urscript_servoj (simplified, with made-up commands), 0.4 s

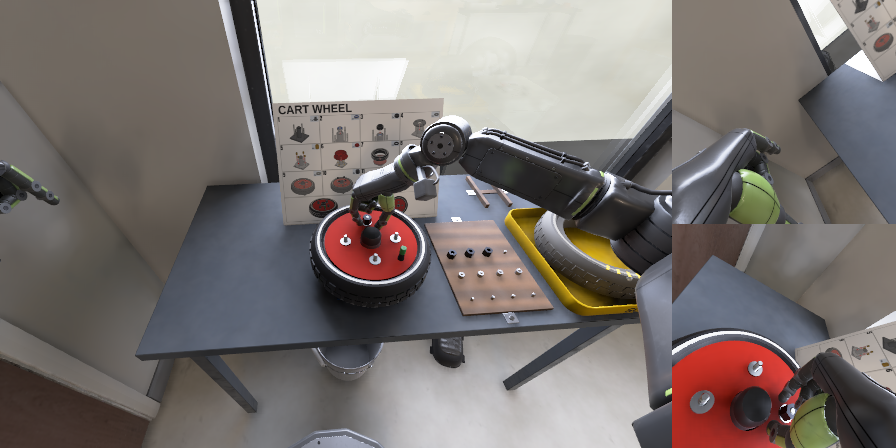R joints 83 43 -79 95 97 -62 -20, 506 -103 117, 0 -1 -100, 36 93 -1, 12, tips 15 27 124, 15 66 125, 7 43 74, -10 40 66, -22 39 59. L joints 109 90 -80 116 -94 83 -154, 400 411 252, 0 0 -100, -100 0 0, 72, tips 16 12 123, 15 -105 124, 6 -44 74, -10 -40 66, -21 -39 59. Torso joints 351. Base. Head -4 45. Camera 102 -4 522, 71 -5 -71, -7 -100 0
right: servoj([1.4489, 0.7468, -1.3819, 1.6601, 1.6878, -1.0759, -0.3419])
right: rq_move(223)
right: set_thumb([0.015, 0.027, 0.124])
right: set_index([0.015, 0.066, 0.125])
right: set_middle([0.007, 0.043, 0.074])
right: set_ring([-0.010, 0.040, 0.066])
right: set_little([-0.022, 0.039, 0.059])
left: servoj([1.9029, 1.5733, -1.4036, 2.0296, -1.6334, 1.4419, -2.6797])
left: rq_move(65)
left: set_thumb([0.016, 0.012, 0.123])
left: set_index([0.015, -0.105, 0.124])
left: set_middle([0.006, -0.044, 0.074])
left: set_ring([-0.010, -0.040, 0.066])
left: set_little([-0.021, -0.039, 0.059])
set_torso([0.351])
set_base([0.000, 0.000, 0.0000])
set_head([-0.0703, 0.7845])

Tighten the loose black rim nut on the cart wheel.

right: servoj([1.4539, 0.7141, -1.3794, 1.5803, 1.7107, -1.0890, -0.3927])
right: rq_move(226)
right: set_thumb([0.015, 0.028, 0.124])
right: set_index([0.014, 0.066, 0.125])
right: set_ring([-0.010, 0.040, 0.065])
right: set_little([-0.021, 0.039, 0.059])
left: servoj([1.9033, 1.5700, -1.4033, 2.0279, -1.6337, 1.4433, -2.6787])
left: set_middle([0.006, -0.043, 0.074])
left: set_ring([-0.010, -0.041, 0.066])
set_base([0.000, 0.000, 0.0002])
